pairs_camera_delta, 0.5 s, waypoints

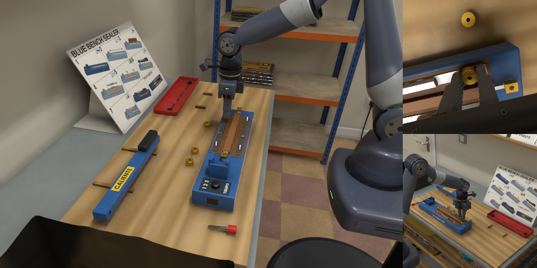R 81 -69 962, -2 84 54, 21 -53 82, 22. Base. Camera 1408, 2 -84 -54

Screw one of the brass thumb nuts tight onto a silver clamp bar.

position x=+0 y=-1 z=-1 rotation rx=+0.0 ry=-0.1 rz=-0.1 grip=+15 | base forward=+0 left=+0 turn_left=+0.0
